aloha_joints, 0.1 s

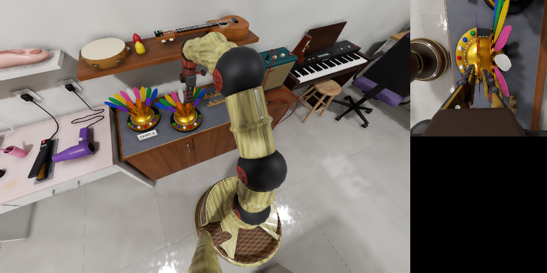R joints -4 18 22 74 9 66 -95, 671 89 207, -2 14 -99, 99 10 0, 15. Torso joints 33. Base. Camera 43 172 809, 49 -15 -86, -29 -96 0
[-0.078, 0.323, 0.390, 1.283, 0.151, 1.153, -1.656, 0.11, 0.033, 0.000, 0.000, 0.000]

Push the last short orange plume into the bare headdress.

[-0.075, 0.318, 0.378, 1.274, 0.149, 1.178, -1.655, 0.11, 0.033, 0.000, 0.000, 0.000]
